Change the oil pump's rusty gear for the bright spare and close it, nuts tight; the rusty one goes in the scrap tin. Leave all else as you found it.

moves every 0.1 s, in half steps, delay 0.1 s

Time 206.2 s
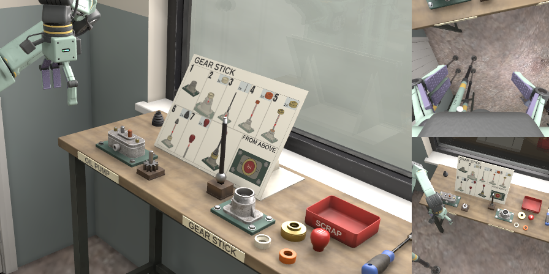C523 R423611555500600500557500418120e415580640

hold
B500498500
B501494500
B502488500
B503482500
B504477500
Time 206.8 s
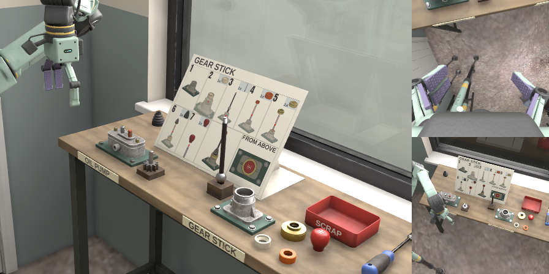C523 R425611553500600500557500418120e417580638

B505472500
B506468500
B506464500
B506461500
B507459500
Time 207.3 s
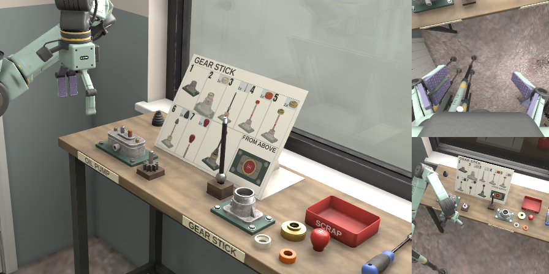C523 R437611541500600500557500418120e428580627

B507459500
B507458500
B507459500
B507461500
B506463500
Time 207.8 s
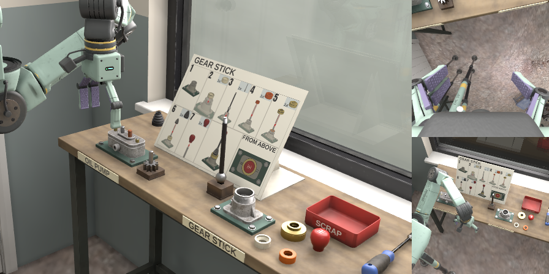C523 R453611524500600500557500418120e444580611

B506467500
B505471500
B504475500
B503479500
B503484500
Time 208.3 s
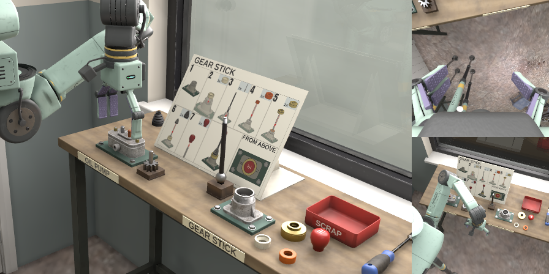C523 R465611512500600500557500418120e456580598

B502491500
hold
hold
hold
hold
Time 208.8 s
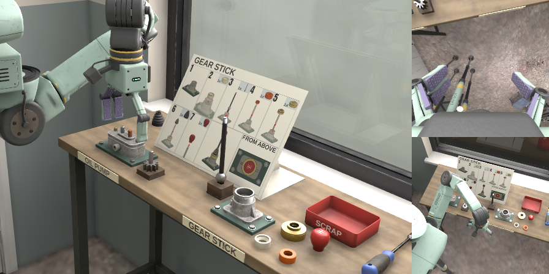C523 R467611510500600500557500418120e460580595

R501500502500500500460
R496504514500500500460
R493508531500498500460
R489514560500498500460
R482520587500496500460
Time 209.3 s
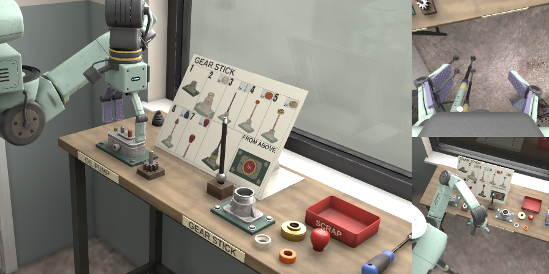C523 R466613515500600500558500418106e458581598

R476526608500496500460e419538593
R474530623501494502460e378524602
R474532629502494501460e343510597
R472532628502494501460e332510580
R472530623501496502460e324506555
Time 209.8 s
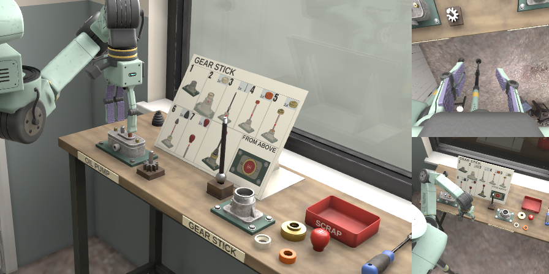C523 R460620546500600499562499421061e432590623

R475530625501496502460e320504533
R474530627502494499468e328506512
R473530625502494499500e341506494
R473530625502494501500e356500479
R475530625502494501500e376494469
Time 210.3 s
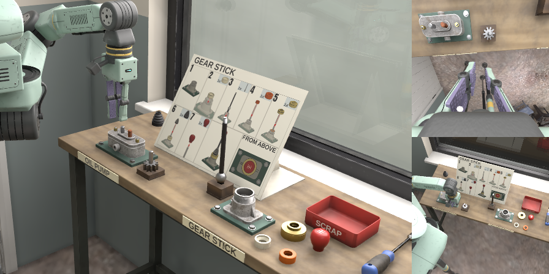C523 R452629580500600499565499424016e385593631

R475528626502496499500e399506470
R474530629502496499500e416508471
R475530626502494499500e436506473
R478528615504494501500e458514486
R483532589e476526497
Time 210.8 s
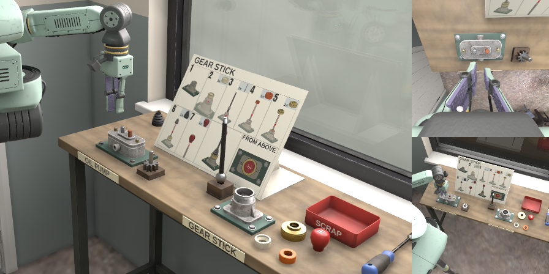C523 R445637614500600498569499428015e359595623

R489536560502498499500e485526500
R495532531502498499500
R499522511
R502512501
hold
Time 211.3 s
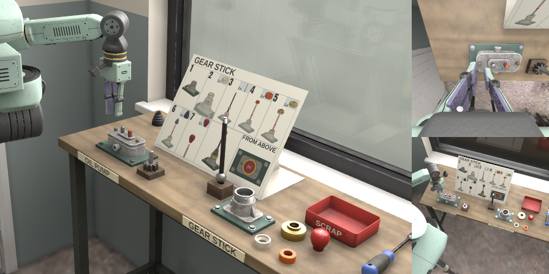C523 R443645625500600499570500429015e354601623

hold
hold
hold
R500508500500498500500
R500520500
R498536499500496500500
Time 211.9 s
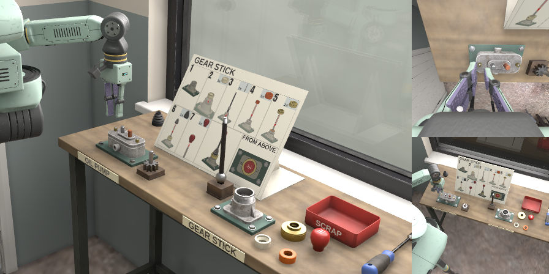C523 R443646625500600500571500429015e354601623

R498544499500494500500
R500538500
R500528500500498500500
R500518500
R500510500
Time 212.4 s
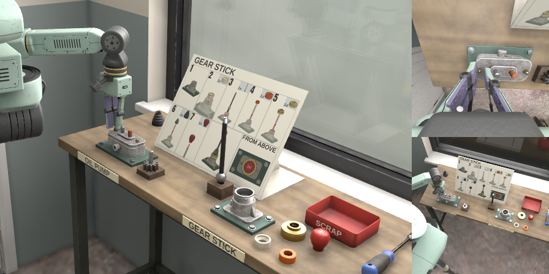C523 R443656624500600500573500431015e353606624

hold
hold
R500500500500500500485
hold
hold
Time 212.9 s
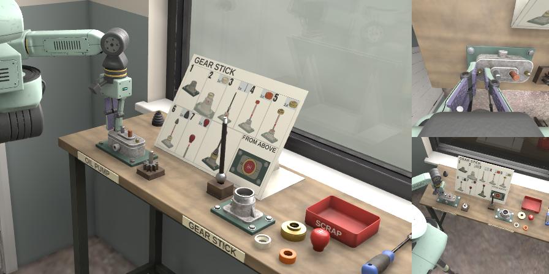C523 R443656625500600500573500432011e353606624

hold
hold
hold
hold
hold
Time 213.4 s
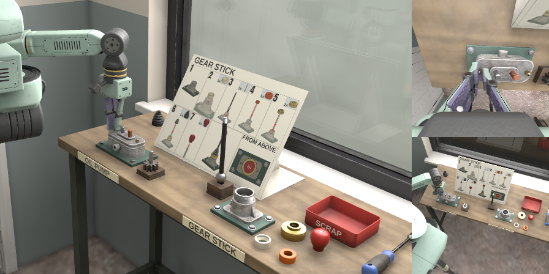C523 R443656624500600500573500432007e353606624

R500500500500492500500
R500500500500480500500
R500500500502444499500
R500500500502406499500
R501500502500388500500
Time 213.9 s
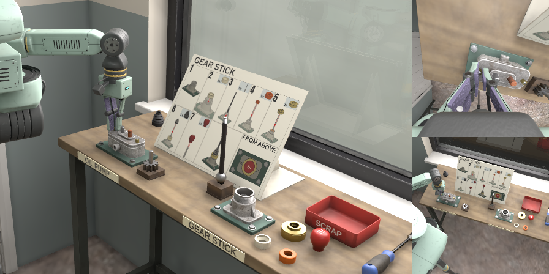C523 R443656624500600500590500457007e353605623

R501500502500386500500e500454485
R501500502500384500500
R500500500500388500500
R500500500500410500500e500476492
R500500500500442500510e499510504
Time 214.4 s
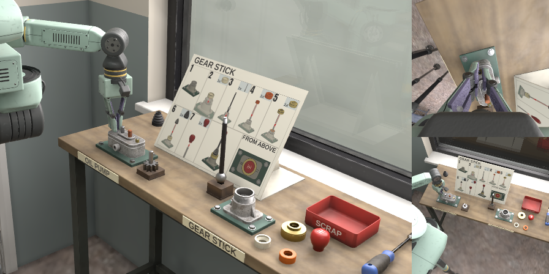C523 R443656625500600500583500556006e353593619

R500500500500482500508
R499500498500520500500
R498500499500564500500
R500500500500600500500
R500500500500616500500
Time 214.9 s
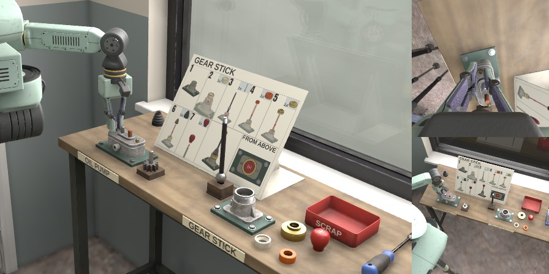C523 R443656625500600500591500542015e352597621

R500500500500618500500
R500500500500618500500
R500500500501618502500
R500500500501618502500e506518507
R500500500500618500500e502498499
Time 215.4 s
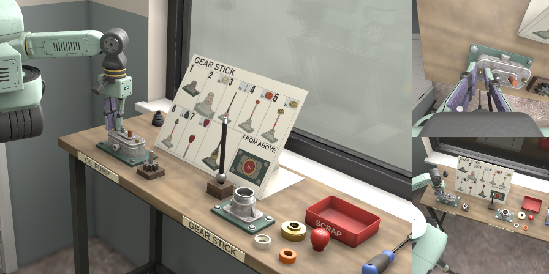C523 R443656625500600500578500438015e353608624

R500500500500608500500
R499500498500588500485
R501502498500538500500
R499500498500488500500
R500500500500438500500
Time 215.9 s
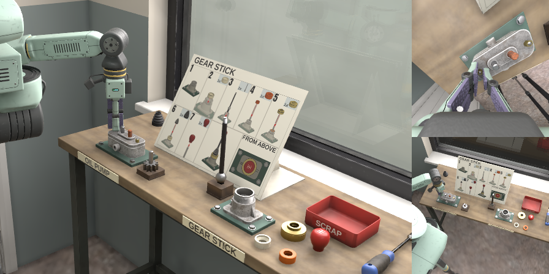C523 R443656624500600500521500402008e354611625

R502500499500400500500
R502500499500384500500e497454489
R501500502500380500500
R501500502500384500500
R501500502500380500500
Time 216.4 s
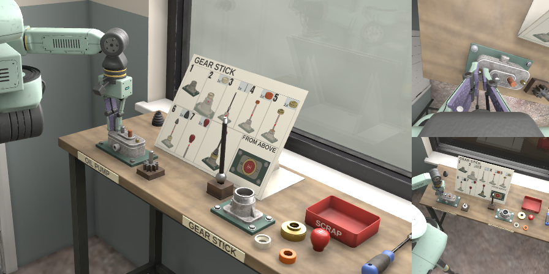C523 R443656624500600500592500460007e353602622

R501500502500380500500
R501500502500384500500
R500500500500394500500e500484494
R500500500500410500510e500500500
R500500500500460500508
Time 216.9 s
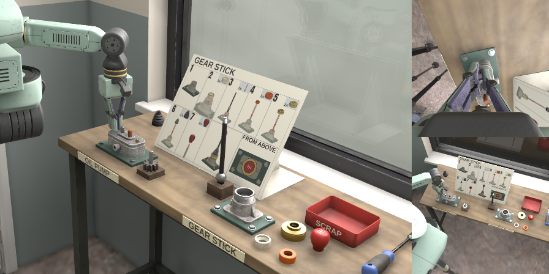C523 R443656625500600500580500560007e353594619

R499500498500512500500
R498500499500564500500
R498500501500600500500
R500500500500614500500
R502500499500618500500
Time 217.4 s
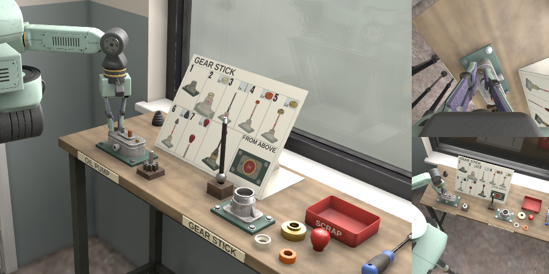C523 R443656625500600500598500521015e352599621

R502500499500618500500
R500502500500618500500
R498502499501618502500
R500500500501616502500
R500500500500608500500
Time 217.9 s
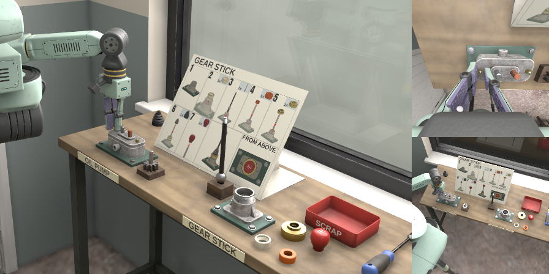C523 R443656624500600500562500422015e353610624

R500500500500586500485
R499500498500542500500
R501500498500490500500
R502500499500436500500
R502500499500400500500e496464493
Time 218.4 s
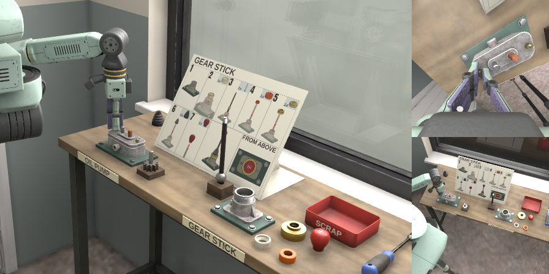C523 R443656624500600500529500404008e354615626

R502500499500382500500
R501500502500380500500
R501500502500380500500
R501500502500382500500
R501500502500384500500
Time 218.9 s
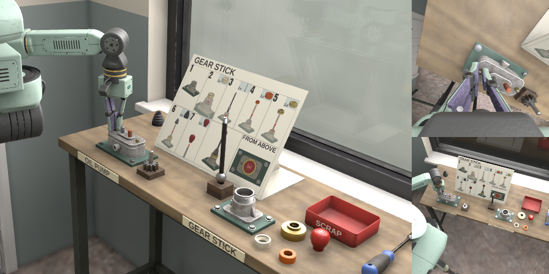C523 R443656625500600500598500481007e353605623

R500500500500382500500
R500500500500392500500
R500500500500408500500e502460487
R500500500500446500500
hold
